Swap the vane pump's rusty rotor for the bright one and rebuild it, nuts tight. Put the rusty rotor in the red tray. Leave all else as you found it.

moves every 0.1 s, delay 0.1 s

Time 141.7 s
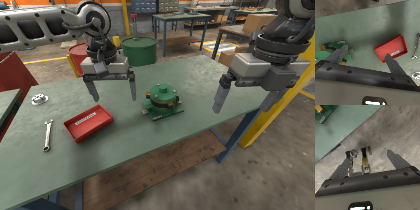C541 R551553305500600500600500503110e615510273 L466564330500600500400500497110e406514291 E498542

hold
B501500496
B503500485
B506500470
R501500500 B509500455
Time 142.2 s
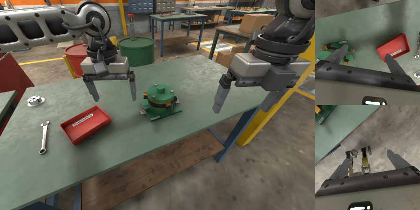C541 R551553305500600500600500503110e614510274 L466564330500600500400500497110e405514290 E498542

L502500501 B511499444
R501500500 B512499436
B513499431
B514499430
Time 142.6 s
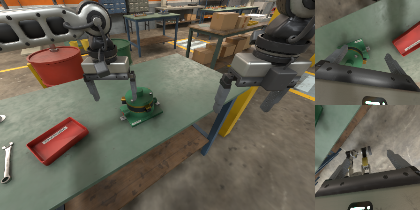C541 R551553305500600500600500503110e613510275 L466564330500600500400500497110e404514288 E498542

B514499432
B512500437
B510500446
B508499458
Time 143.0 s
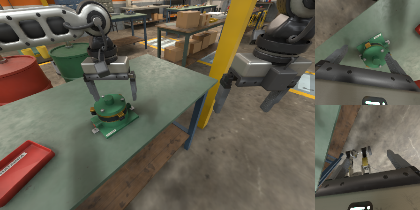C541 R551553305500600500600500503110e614510275 L466564330500600500400500497110e404514288 E498542

B506499472
L499500500 B503500486
R498500500 L498500499
hold
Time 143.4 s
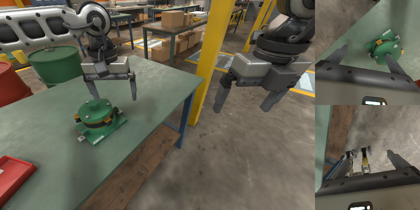C541 R551553305500600500600500503110e615510273 L466564330500600500400500497110e406514291 E498542

R500500500
hold
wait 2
E504500
E524501
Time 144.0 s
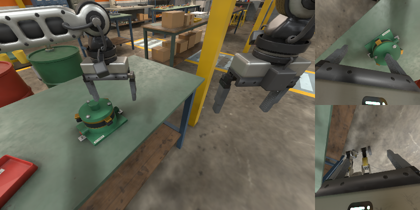C541 R551553305500600500600500503110e615510273 L466564330500600500400500497110e406514291 E498542

E555502
E586503
E606503
E607503
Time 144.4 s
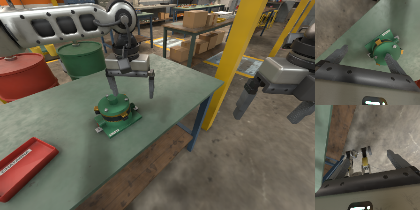C542 R565553294500600500599500484110e621510251 L486564334500600500401500516110e419514308 E509542

E589503
E556502
hold
hold
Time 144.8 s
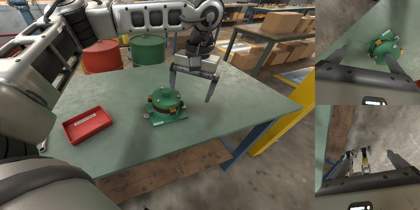C542 R585553263500600500584500446110e620510201 L529564331500600500415500553110e457513333 E532543

hold
hold
hold
hold
L496501507500501500460
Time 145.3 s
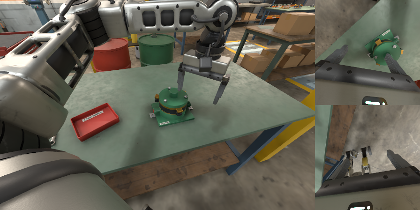C542 R587553260500600500582500443110e619510197 L532563330500600500417500556110e461513335 E534543

L491503516500503500460
L484506527500504500460
L479508536500506500460
L475509542500507500469
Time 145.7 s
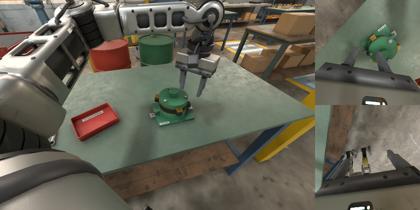C542 R587553260500600500582500443110e619510197 L527565339500600500420500560040e457515335 E534543

L474509543500507500500
L476508541501506500500
L479507535501505500500
L486508524500504500500
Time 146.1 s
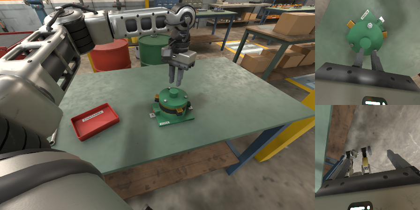C542 R587553260500600500582500443110e619510197 L517569358500600500427500568022e449519336 E534543

L493508513
L497505505
L499502501
hold
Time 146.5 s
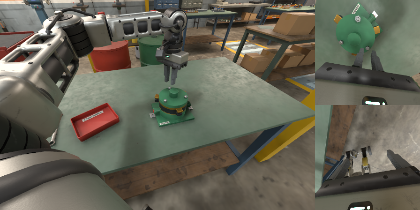C542 R587553260500600500582500443110e619510197 L513572363500600499428501570022e447521336 E534543

hold
L501505500501501501500
L501510500
L501514500
L500514500
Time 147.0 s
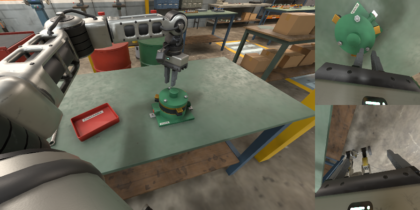C542 R587553260500600500582500443110e619510197 L514574363499600500429499570022e447522336 E534543

L500512500
L500509500e500501500
Le500499500
L500500500
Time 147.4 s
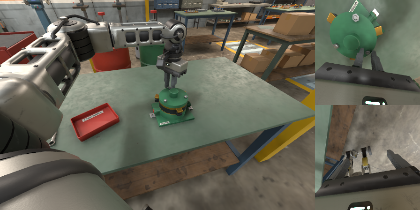C542 R587553260500600500582500443110e619510197 L514579363499600500429499570022e447523336 E534543

hold
hold
L500500500500500500478
hold
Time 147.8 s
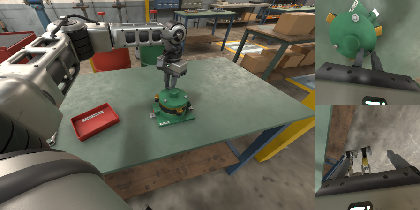C542 R587553260500600500582500443110e619510197 L514580363499600500429499570020e447523336 E534543

hold
hold
L500500500500497500500
L500500500500477500500
L500500500500455499500
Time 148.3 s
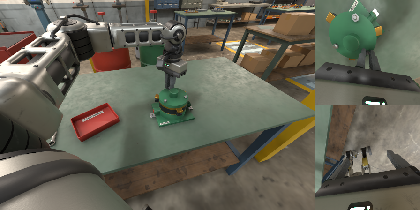C542 R587553260500600500582500443110e619510197 L514580363499600500428499569012e447523336 E534543

L501500500500446499500
L501500500500444500500e502497500
L501500500500444500500
L501500500500445499500
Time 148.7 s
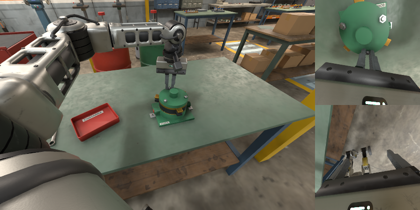C542 R587553260500600500582500443110e619510197 L514580363499600500400499501012e447523336 E534543

L501500500500445499500
L501500500501444499500e501496500
L501500500501444500500
L501500500500444500500
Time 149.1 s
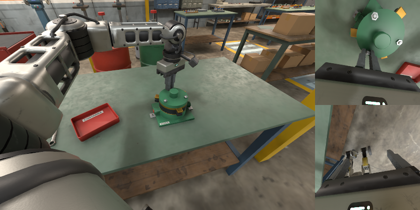C542 R587553260500600500582500443110e619510197 L514580363499600500433500426012e447522336 E534543

L501500500500444499500
L501500500501444499500
L501500500501444499500e501496500
L501500501500445499500
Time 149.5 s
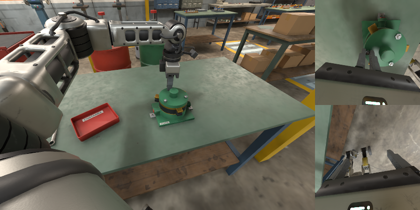C542 R587552260500600500582500443110e619510197 L513579363499600500512500401012e447521336 E534543

L501500501500445499500
L501500501501444500500
L501500501501444500500
L501500501501444499500e501496500
